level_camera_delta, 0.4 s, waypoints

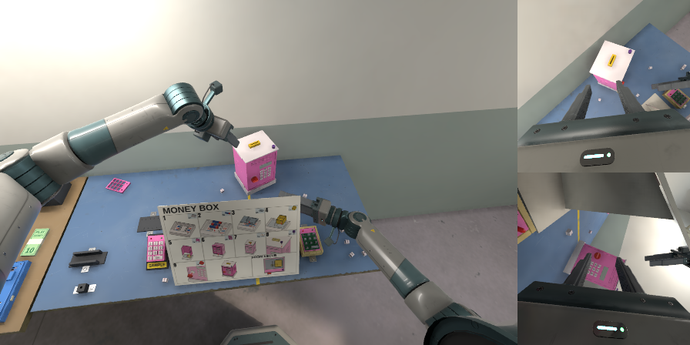R 92 729 470, -87 13 47, -22 -97 -14, 58. L -105 528 568, 23 85 47, 88 2 -48, 60. Base. Camera 855, 0 78 63, 100 0 0

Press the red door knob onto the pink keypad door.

R501500499500500500500 L493494495499500500500 B500500500
